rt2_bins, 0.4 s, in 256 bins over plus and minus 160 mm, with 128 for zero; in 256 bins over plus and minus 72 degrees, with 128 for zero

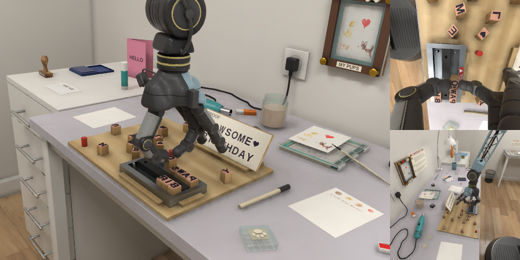R 537 -195 55, 0 0 -100, 100 -5 0, 12, tips 0 -19 158, 30 110 168, 0 17 160, -30 113 167. Base. Camera 75 -712 399, 66 65 -38, 72 -70 5

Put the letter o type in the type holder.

0 127 128 123 128 128 128 255 128 128 128 128 128 128 128 128 128 128 128 128 128 128 128
